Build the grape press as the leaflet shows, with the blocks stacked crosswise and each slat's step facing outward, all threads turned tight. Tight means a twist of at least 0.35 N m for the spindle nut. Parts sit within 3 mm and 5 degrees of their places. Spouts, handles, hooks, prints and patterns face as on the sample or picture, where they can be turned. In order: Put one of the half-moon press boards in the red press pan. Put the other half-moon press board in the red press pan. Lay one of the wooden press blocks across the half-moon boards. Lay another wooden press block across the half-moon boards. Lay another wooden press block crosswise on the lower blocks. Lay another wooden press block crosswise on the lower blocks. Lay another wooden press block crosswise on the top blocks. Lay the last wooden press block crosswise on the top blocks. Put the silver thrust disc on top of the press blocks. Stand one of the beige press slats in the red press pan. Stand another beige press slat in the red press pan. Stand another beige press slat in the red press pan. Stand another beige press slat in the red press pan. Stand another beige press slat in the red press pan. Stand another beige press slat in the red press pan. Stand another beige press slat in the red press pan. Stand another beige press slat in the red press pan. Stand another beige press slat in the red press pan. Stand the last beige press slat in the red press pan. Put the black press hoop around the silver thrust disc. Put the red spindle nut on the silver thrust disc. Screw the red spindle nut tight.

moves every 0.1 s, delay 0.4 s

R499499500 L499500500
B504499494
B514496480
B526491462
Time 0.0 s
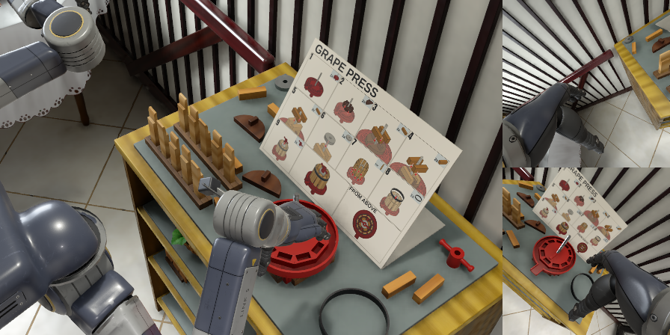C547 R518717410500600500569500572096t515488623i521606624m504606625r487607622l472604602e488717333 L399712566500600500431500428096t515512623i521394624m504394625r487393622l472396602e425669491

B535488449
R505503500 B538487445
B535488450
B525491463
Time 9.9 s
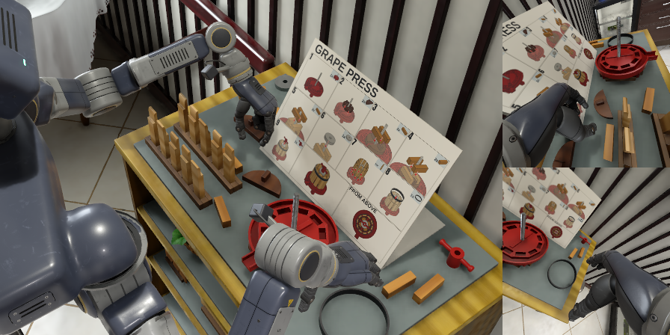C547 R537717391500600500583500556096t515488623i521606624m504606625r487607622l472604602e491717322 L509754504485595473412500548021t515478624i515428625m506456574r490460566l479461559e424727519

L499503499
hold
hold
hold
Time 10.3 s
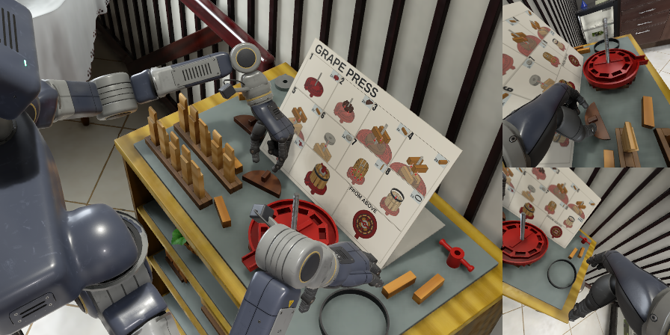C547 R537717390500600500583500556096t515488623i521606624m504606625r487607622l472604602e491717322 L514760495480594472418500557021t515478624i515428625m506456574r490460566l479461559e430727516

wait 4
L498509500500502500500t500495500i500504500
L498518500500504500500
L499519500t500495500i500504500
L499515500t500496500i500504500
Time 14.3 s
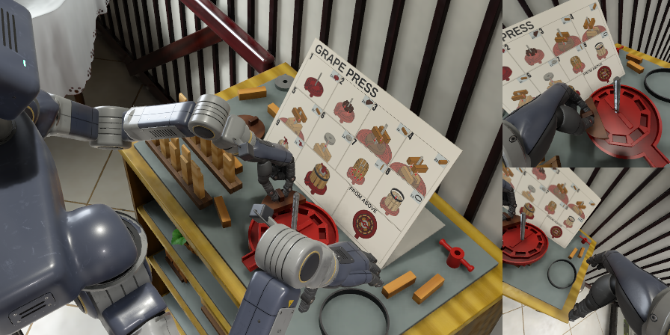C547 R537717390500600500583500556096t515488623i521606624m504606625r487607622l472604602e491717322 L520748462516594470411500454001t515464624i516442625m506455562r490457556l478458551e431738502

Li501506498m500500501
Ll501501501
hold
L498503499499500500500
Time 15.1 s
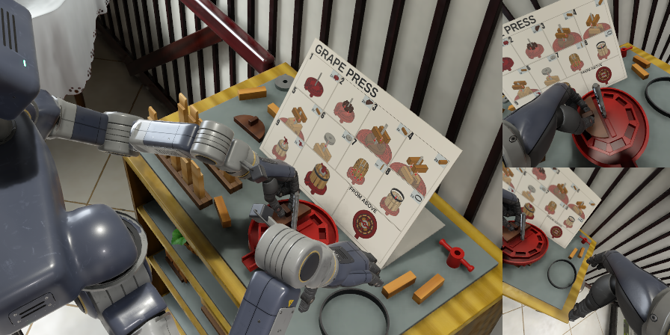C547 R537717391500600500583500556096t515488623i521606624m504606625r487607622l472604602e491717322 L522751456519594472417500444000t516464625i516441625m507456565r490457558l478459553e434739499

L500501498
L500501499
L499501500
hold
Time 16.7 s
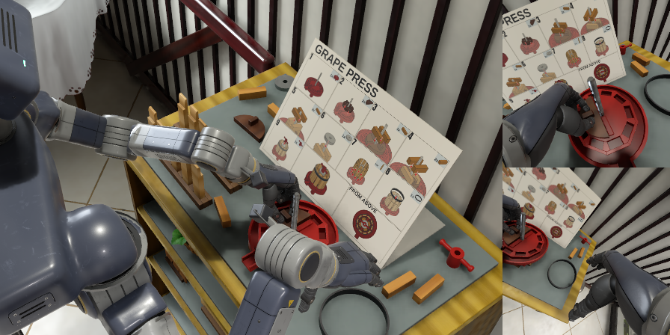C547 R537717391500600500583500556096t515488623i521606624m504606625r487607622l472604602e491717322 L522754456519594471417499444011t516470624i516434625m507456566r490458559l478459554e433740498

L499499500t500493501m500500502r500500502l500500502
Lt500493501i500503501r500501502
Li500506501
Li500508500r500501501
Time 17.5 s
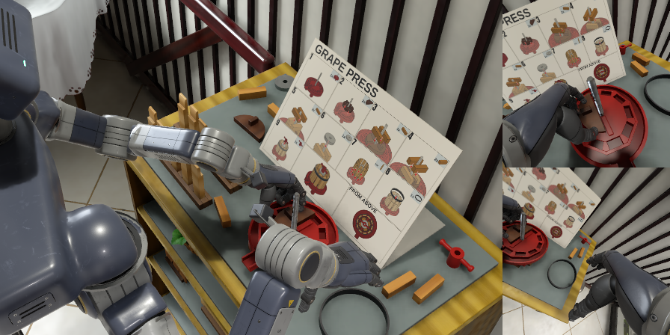C547 R537717390500600500583500556096t515488623i521606624m504606625r487607622l472604602e491717322 L522754455519594471417499444033t515485624i515417625m507456574r490459565l479461559e433740498

hold
L499495500
L499486500i499500500
L497481508i500499500
L493482521
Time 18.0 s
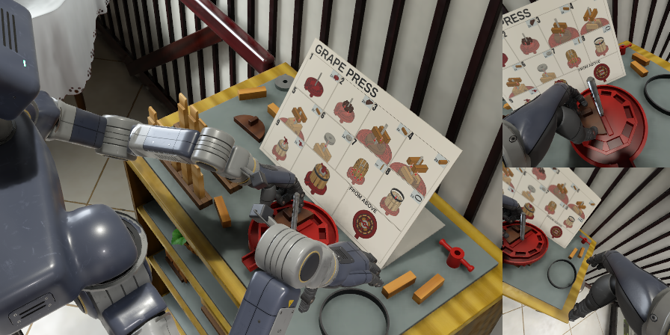C547 R537717391500600500583500556096t515488623i521606624m504606625r487607622l472604602e491717322 L522754455519594471417499444030t515485624i515422625m507456574r490460566l479461559e433740498

L490488536e487498517
L489494548
L488498554
L488500555500499500500
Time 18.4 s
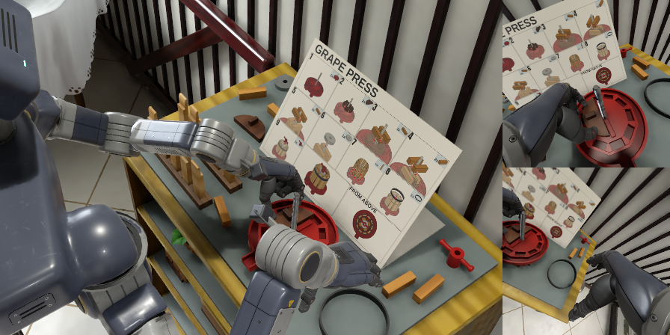C547 R537717390500600500583500556096t515488623i521606624m504606625r487607622l472604602e491717322 L522749458519594471417499444030t515485624i515422625m507456574r490460566l479461559e434738499

L489501554500498500500
L490501554500497500500e479500513
L489502554500497500500e480498513
L489502555501497500500e482498511
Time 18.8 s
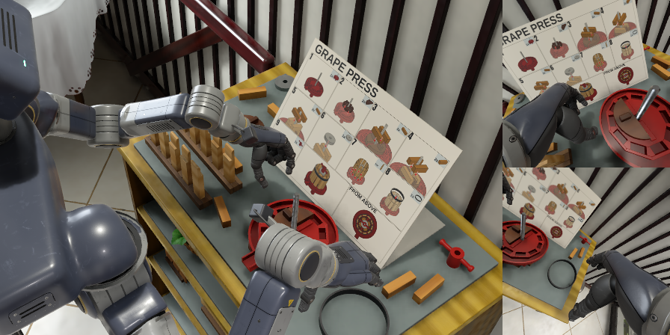C547 R537717391500600500583500556096t515488623i521606624m504606625r487607622l472604602e491717322 L517746482519594471418499443031t515485624i515421625m507456574r490460566l479461559e423740507

L489501555501497499500e484498509
L489501555500497500500e486496509
L489503554500497500500e488495509
L489506553e489495509
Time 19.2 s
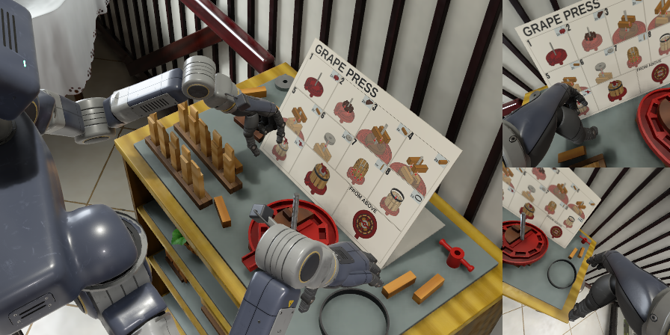C547 R537717391500600500583500556096t515488623i521606624m504606625r487607622l472604602e491717322 L513747505520594472420499440031t515485624i515421625m507456574r490460566l479461559e414740512

L490511548
L492517540
L494522527
L496522512
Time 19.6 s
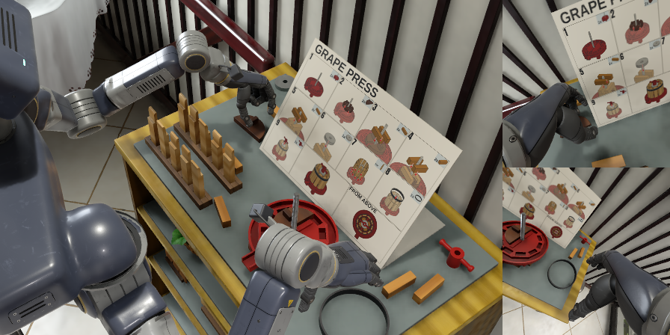C547 R537717391500600500583500556096t515488623i521606624m504606625r487607622l472604602e491717322 L509749529521594473422500437031t515485624i515421625m507456574r490460566l479461559e409738516

L498516503
L499507500
hold
hold
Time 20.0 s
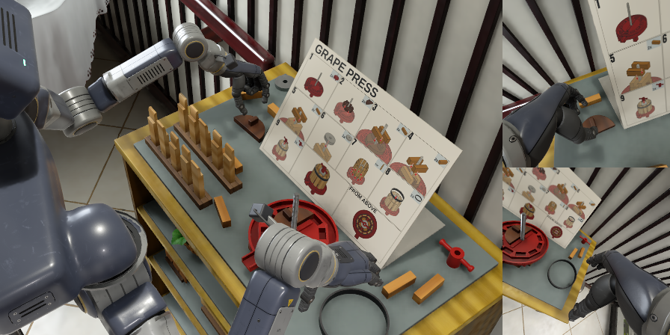C547 R537717391500600500583500556096t515488623i521606624m504606625r487607622l472604602e491717322 L507757541521594473422499437031t515485624i515421625m507456574r490460566l479461559e407738517

hold
hold
hold
L499500499
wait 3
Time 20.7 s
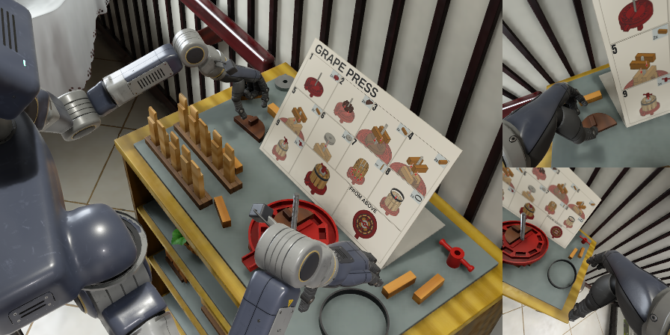C547 R537717391500600500583500556096t515488623i521606624m504606625r487607622l472604602e491717322 L507760542521594473422500437031t515485624i515421625m507456574r490460566l479461559e406740516

L499508500t500492500i500508500
L499517499t500488500i500512500
L499519499t500488500i500512500
L498515500500499500500t500489500i500512500
L498507500t500499500i500502500
L498502500t501495498i501506498m500500499r500500499l500500499
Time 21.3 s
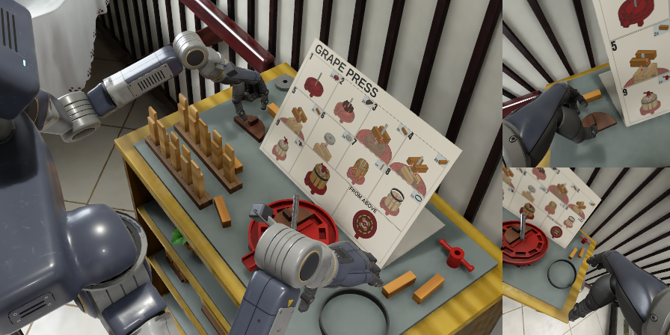C547 R537717391500600500583500556096t515488623i521606624m504606625r487607622l472604602e491717322 L507764541521594473422500437021t515478625i515428625m507456574r490460566l479461559e405741514

Lt501489496i502511496m500500497r500500497l501500497
Lt501487496i502513496
Lm500500497r500500497l501499497
Lt501487497m500500497r500500497
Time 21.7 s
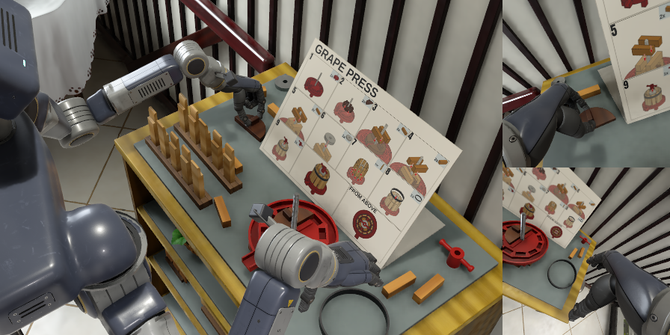C547 R537717391500600500583500556096t515488623i521606624m504606625r487607622l472604602e491717322 L507767541522594474423500436011t515472624i515435625m507456574r490460566l478461559e405743513

Lm500500497r500500497l500500498
Lm500500497r500500497l500500498
hold
L499499499m500500497r500499497l500499498
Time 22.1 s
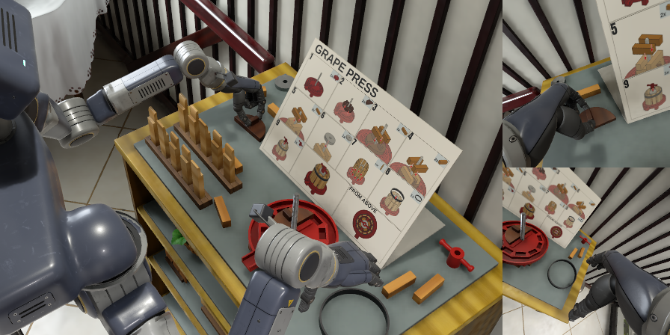C547 R537717391500600500583500556096t515488623i521606624m504606625r487607622l472604602e491717322 L507768541521594474423500436010t515471624i516436625m507456570r490460562l479461556e405743513

L497491499500502500500
L495483498500504500500m500500497e498493508
L493484498500510499500m500499498r500499499l500499499
L492491497500516499500
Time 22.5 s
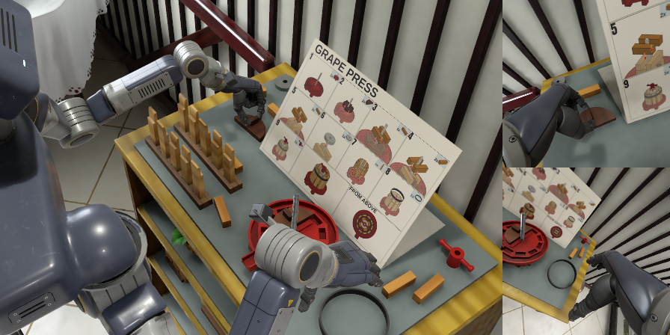C547 R537717391500600500583500556096t515488623i521606624m504606625r487607622l472604602e491717322 L507768541521594473423500436010t515471624i516436625m507456567r490460559l479460553e405743513

L491495498500518500500
L491496498500518500500m500500499r499499499
L491497497500518500500
L491497497500519500500
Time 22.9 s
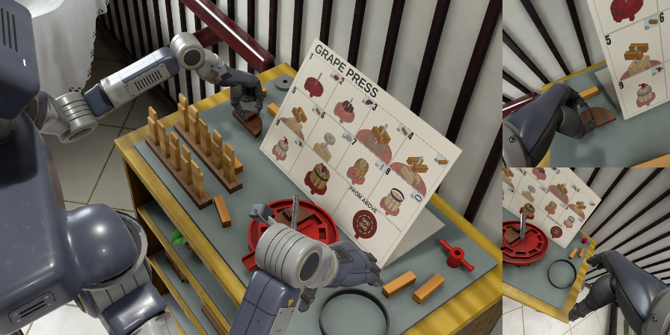C547 R537717391500600500583500556096t515488623i521606624m504606625r487607622l472604602e491717322 L504762540518594471414500448010t515471624i516436625m507455563r490459557l478459551e404740516

L491497497500519500500
L489498495500517500500
L482499493500512500500
L475501491500507500500
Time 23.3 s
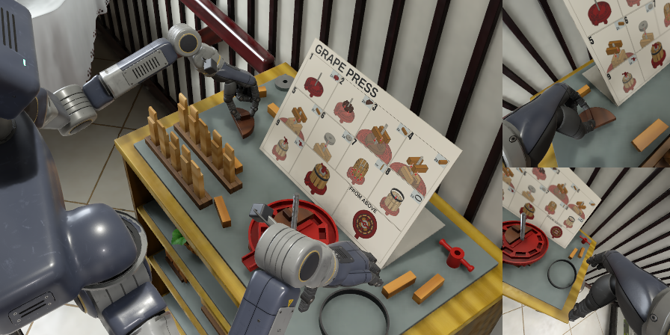C547 R537717391500600500583500556096t515488623i521606624m504606625r487607622l472604602e491717322 L501761539509594467404500474010t515471624i516436625m507455563r490458556l478459551e404737519

L477506492e483509494
L484509496
L492506498
L497502499
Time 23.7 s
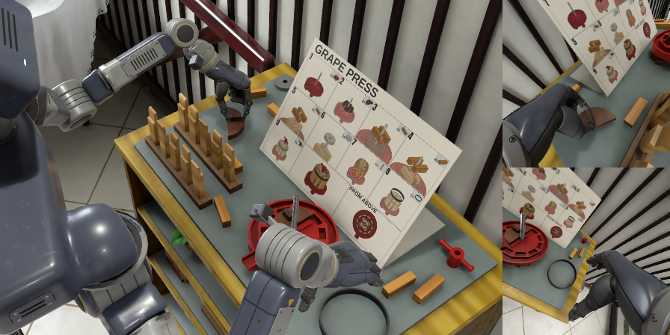C547 R537717391500600500583500556096t515488623i521606624m504606625r487607622l472604602e491717322 L495761537503594466400500492010t515471624i516436625m507455563r490458556l478459551e403736520

hold
hold
L498504500500499500500
L498509500500498500500
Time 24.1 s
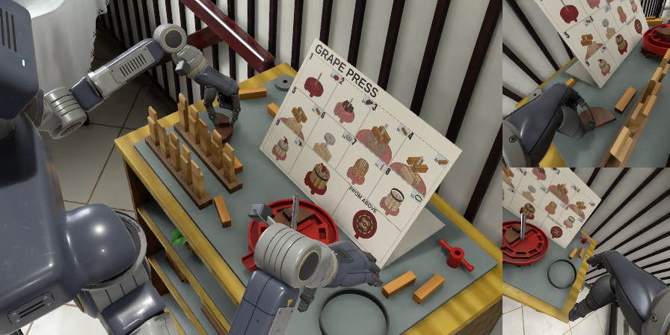C547 R537717391500600500583500556096t515488623i521606624m504606625r487607622l472604602e491717322 L489764535502594466400500493010t515471624i516436625m507455563r490458556l478459551e398740517

L498510500
L498507500
hold
L499501500
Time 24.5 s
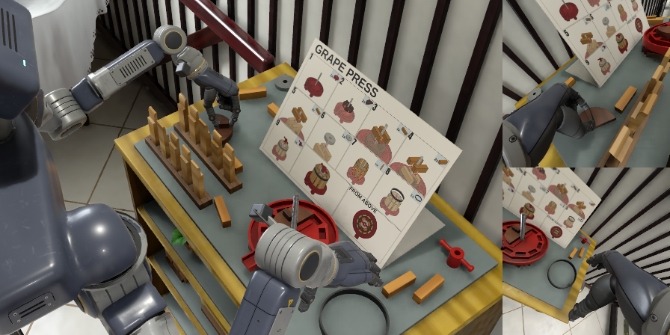C547 R537717391500600500583500556096t515488623i521606624m504606625r487607622l472604602e491717322 L489766535503594466400500491010t515471624i516436625m507455563r490458556l478459551e397741516

hold
hold
hold
Ri499500500m500493500r500499500
Ri497500500m500467494r500480501l501492504
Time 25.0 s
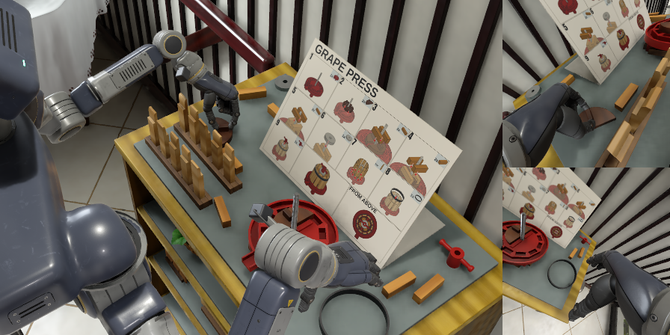C547 R537717391500600500583500556096t515488623i521606624m504606625r487607622l472604602e491717322 L489768535503594466400500491010t515471624i516436625m507455563r490458556l478459551e397741515

Ri495500500m501445473r501448487l503463506
Rm502450457r502438457l507439486
Ri497500500m502474462r502460448l506448460
Rr502488462l504475456
Rm500498493r501499488l500497475
Rm500500494r500500498l500500492
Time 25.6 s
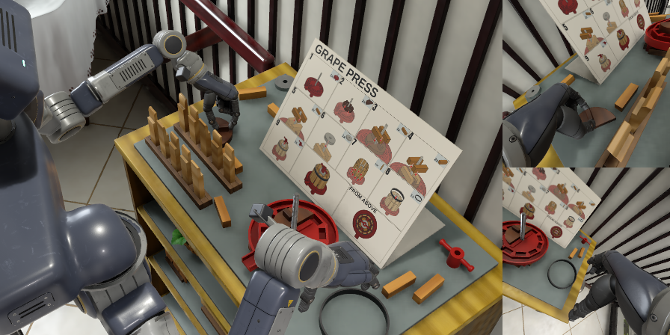C547 R537717391500600500583500556079t515488623i517605624m505558608r488566615l474578609e491717322 L489768535503594466400500491010t515471624i516436625m507455563r490458556l478459551e397741515

R499499501t500504501i500492501r500500497l500501495 Lt500490497i501510497
R496495509500499500500t500512501i500484501 Lt500497499i500503499
R492493519500498500500t500513501i500485501 L499500500t500501500i500499500
R487496532501495500500t500513500i500487500 Lt500502500i500498500
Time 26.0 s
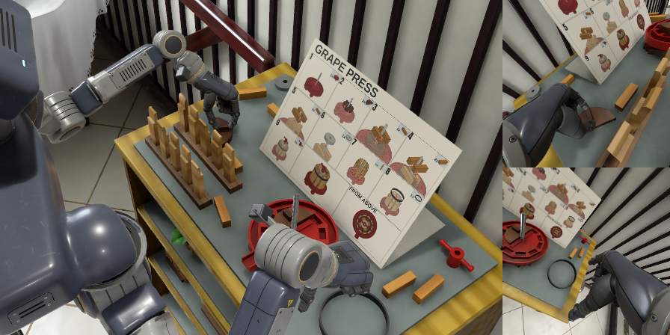C547 R537717391500600500583500556072t515488623i515605624m506543578r490540569l478539564e491717322 L489768535503594466400500491010t515471624i516436625m507455563r490458556l478459551e397741515

R484501543501493501500t500512500i500487500 L499499500t500503500i500497500
R482506548501492501500t500513500i500488500e527494523 L499491500t500504500i500496500
R482508549501491501500t500512500i500489500e526495525 L498481501t500512500i500488500m500501505r500500503l500501502
R481508549502490501500t500511500i500495500e525496530 L495473509502500500500t500519500i500480500m500502507r500501504l501502505
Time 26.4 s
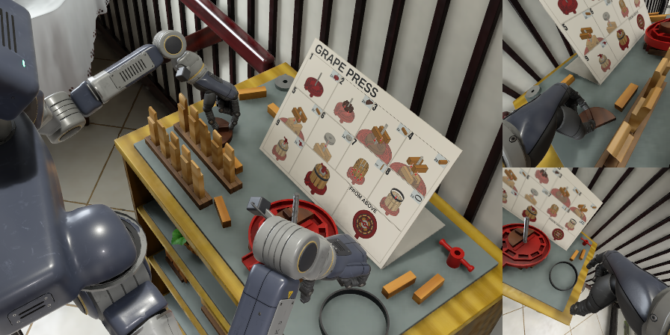C547 R535716396500600500582500558051t515500624i515589625m506544574r490540566l478539560e497714325 L489768535503594466400500491012t515472624i515435625m507455563r490458556l478459551e397741516

R481508549502490501500t500499500i500499500e524498533 L492468519505501500500t500525500i500475500m499501509r500502507l500501504
R481508549502490501500t500509499i501488498m500500499r500500499l501500499e522498535 L485467528507502500500t500523500i500477500
R482508549501490501500t500502500i500498500m500500501r500501500l501500500 L478469533509503501500t500516500m500499504r500501505l500500502
R482509549501490501500t500504500m500500501r500500501 L470469530510504501500t500508499i500494499r500500502
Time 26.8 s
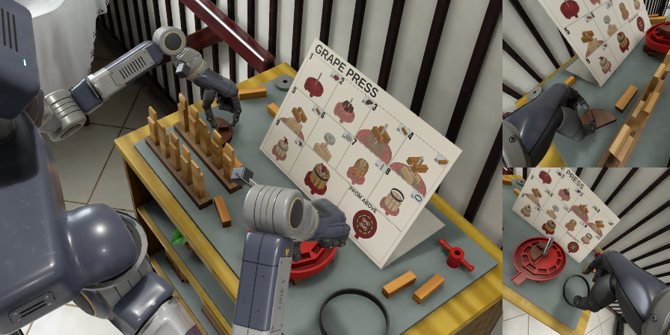C547 R528719417498600501573501568029t515515624i515574625m506544574r490540566l478539560e509712336 L488763536503594467400500491025t515481624i515425625m507456565r490458558l478459552e397739518

R481509548502490501500r500500501 L464468522511504501500r500500502l501500502
R481508548502490501500e512499538 L460468510511503500500m500500501l501500502
R482508548502490501500e510497540 L458469499510503500500e473495501
R482508548502489501500e507498541 L460474492509503501500e474497499
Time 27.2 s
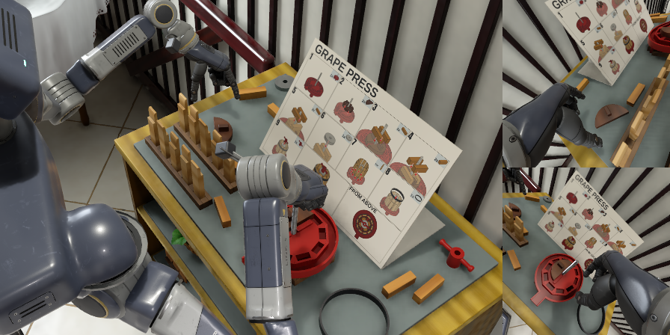C547 R521722439496600502562501578020t515521624i516569625m506544574r490540566l479539559e518711353 L481749549501598478400500495066t515508624i515398625m506457573r490460565l478460557e394731525

R482508548501489502500e504499541 L465481489507503501500l500501501e479500496
R483509548501490502500e501499542 L474491491504502500500
R484509548502490501500e498499541 L482499494502501500500
R484508548502489501500e496498540 L491502496
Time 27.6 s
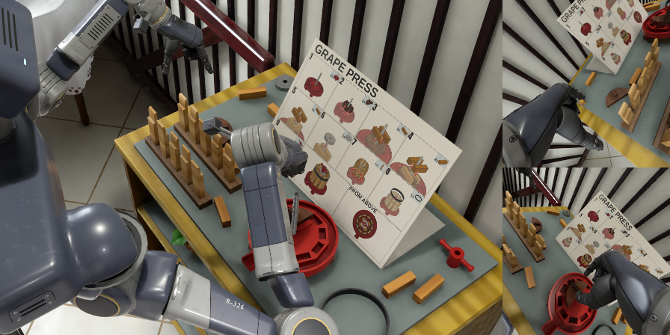C547 R513726461493600503549501587021t515521624i515571625m506544575r490540566l479539560e523710371 L464736554500600494400500499065t515509624i515401626m506456574r490460566l479460559e383729526

R483508548501489501500
R483508548501490502500
R483508548502490502500
R483508548502490501500e485496541
